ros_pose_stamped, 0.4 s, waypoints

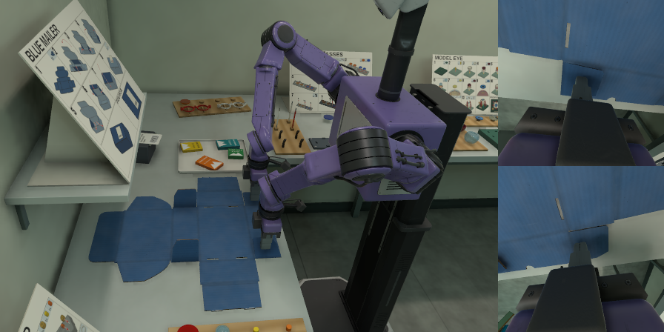R 388 -60 847, 1 1 -100, -2 -100 -1, 0. L 390 157 840, 0 -5 -100, -1 -100 5, 0. Base. Camera 626 987 1661, -17 -82 -54, -99 15 8
right_pose: {position: {x: 0.3880, y: -0.0603, z: 0.8469}, orientation: {x: -1.000, y: 0.008, z: -0.004, w: 0.004}}
right_gripper: {position: 0.0000}
left_pose: {position: {x: 0.3905, y: 0.1573, z: 0.8400}, orientation: {x: 1.000, y: -0.005, z: 0.003, w: 0.025}}
left_gripper: {position: 0.0000}
base: {forward: 0.0000, left: 0.0000, turn_left: 0.000}

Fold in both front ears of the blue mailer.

right_pose: {position: {x: 0.3881, y: -0.1330, z: 0.8365}, orientation: {x: -1.000, y: 0.009, z: -0.002, w: 0.002}}
right_gripper: {position: 0.0050}
left_pose: {position: {x: 0.3915, y: 0.1578, z: 0.8341}, orientation: {x: 1.000, y: -0.005, z: 0.000, w: 0.028}}
base: {forward: 0.0000, left: 0.0000, turn_left: 0.001}
